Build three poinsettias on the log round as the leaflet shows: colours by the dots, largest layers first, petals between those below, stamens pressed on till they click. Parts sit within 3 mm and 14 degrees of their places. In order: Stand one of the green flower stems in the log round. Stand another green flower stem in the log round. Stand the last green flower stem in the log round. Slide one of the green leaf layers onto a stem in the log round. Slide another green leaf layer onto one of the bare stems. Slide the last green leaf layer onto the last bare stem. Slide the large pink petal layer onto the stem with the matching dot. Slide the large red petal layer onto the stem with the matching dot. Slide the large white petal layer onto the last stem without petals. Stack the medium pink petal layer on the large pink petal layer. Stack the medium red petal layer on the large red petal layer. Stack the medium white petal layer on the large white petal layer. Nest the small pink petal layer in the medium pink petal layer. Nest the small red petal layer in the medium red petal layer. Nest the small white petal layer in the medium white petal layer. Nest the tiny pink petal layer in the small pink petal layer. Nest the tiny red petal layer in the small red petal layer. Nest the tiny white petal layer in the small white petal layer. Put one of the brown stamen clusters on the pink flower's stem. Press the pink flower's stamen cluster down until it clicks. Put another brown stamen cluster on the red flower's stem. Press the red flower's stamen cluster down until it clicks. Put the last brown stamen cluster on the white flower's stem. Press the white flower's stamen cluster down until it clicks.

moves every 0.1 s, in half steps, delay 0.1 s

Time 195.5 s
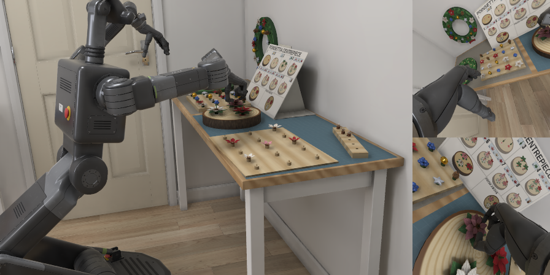C517 R524606707506600494587498550015t517526606i517568607m506544566r490541560l479541554e500559617 L436557761500600500415500447096t515512623i521394624m504394625r487393622l472396602e354557750

Rt500499500i500501500r500499500
Rt500498500i500502500r500500501
Rt500497500i500503500
Rt499496500i499504500m500500501r500500501l500500501
Rm500500504r500500502
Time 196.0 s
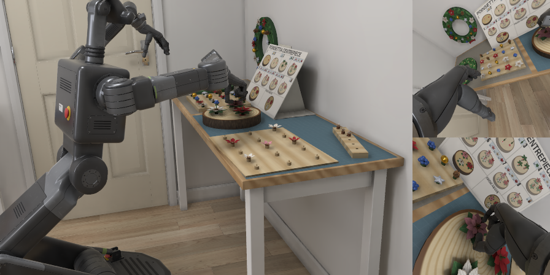C517 R524607707506600494587498550019t517523606i517571607m506544566r490541560l479541554e500560617 L436557761500600500415500447096t515512623i521394624m504394625r487393622l472396602e354557750

Rt500498500m500500506r500498503l500499502
Rm500500506r500499503
Rr500499503l500500502
Rl500500502
Rm500500501r500500502
Rl500500502
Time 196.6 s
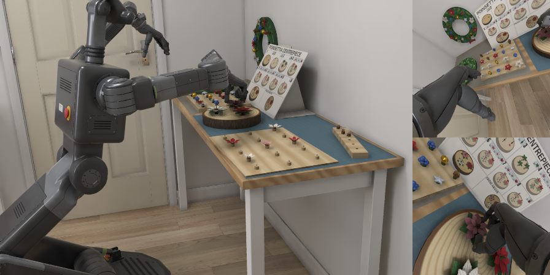C517 R524607707506600494587498550022t517521606i517573607m506544574r491539565l478540557e500560617 L436557761500600500415500447096t515512623i521394624m504394625r487393622l472396602e354557750

Rr500501501
R499494498l501499502
R499488498
R500478496
R499466489
R497466470500502500500e510476476
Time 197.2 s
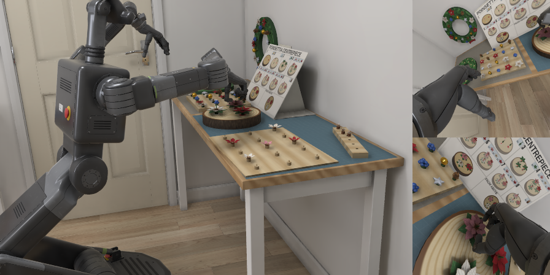C517 R524604706506600494587498550022t517521606i517573607m506543574r491540566l479539560e500558617 L436557761500600500415500447096t515512623i521394624m504394625r487393622l472396602e354557750

R493478438500508500500
R492492406501514502500
R491498388503518501500
R490498382503518501500
R488500379501518502500e528496405
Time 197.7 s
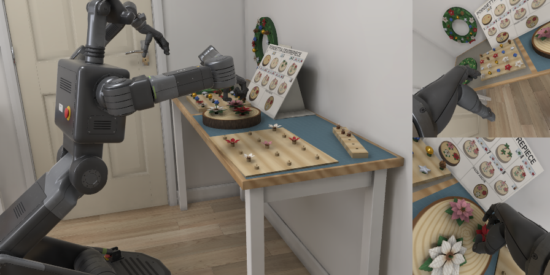C517 R522601686506600495591497540022t517521606i517573607m506543574r491540566l479539560e508556599 L436557760500600500415500447096t515512623i521394624m504394625r487393622l472396602e354557750

R486504380502520504500e521498406
R488508379502524504500e516502409
R489514380502528504500e511508412
R489516380502528504500
R489516380502526504500
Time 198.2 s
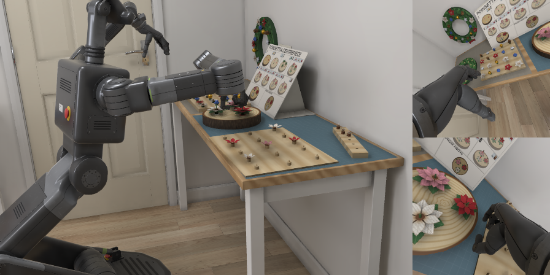C517 R519604658503600497598498522022t517521606i517573607m506543574r491540566l479539560e511556576 L436557760500600499415500447096t515512623i521394624m504394625r487393622l472396602e354557750

R488518379501524502500
R488518379501524502500
R487518381501524502500e485512403
R487516381502522504500e476508399
R489516380502522504500
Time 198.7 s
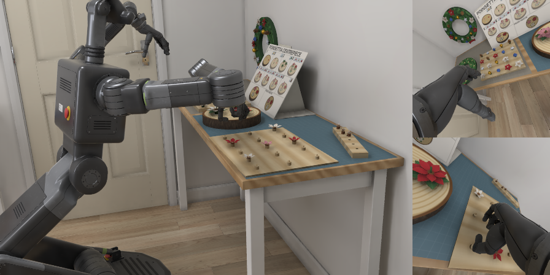C517 R517608633502600498600498504022t517521606i517573607m506543574r491540566l479539560e509560557 L436557760500600499415499447096t515512623i521394624m504394625r487393622l472396602e354557750

R489516385501520502500
R490516394501518502500
R491510418501512502500
R493506442501508502500
R496504468500504500500
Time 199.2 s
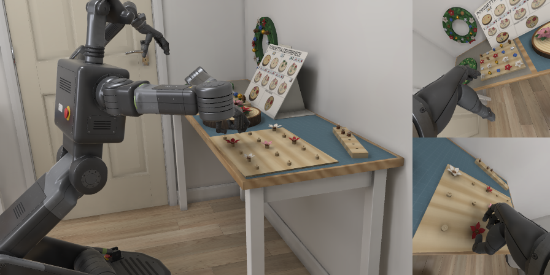C517 R514611608500600500599500490022t517521606i517573607m506543574r491540566l479539560e499563532 L436557760500600500415500447096t515512623i521394624m504394625r487393622l472396602e354557750

hold
hold
hold
hold
hold
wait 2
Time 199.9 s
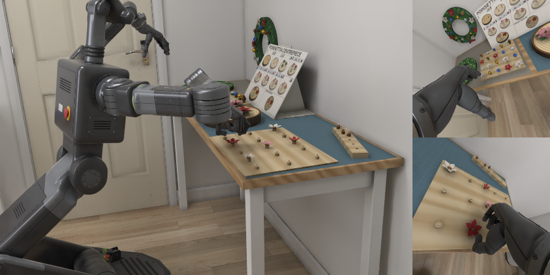C517 R514612606500600500599500489022t517521606i517573607m506543574r491540566l479539560e498564530 L436557760500600500415500447096t515512623i521394624m504394625r487393622l472396602e354557750

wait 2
R498506496
R498514496
R498522496
R499524498
R499522498
R499516498
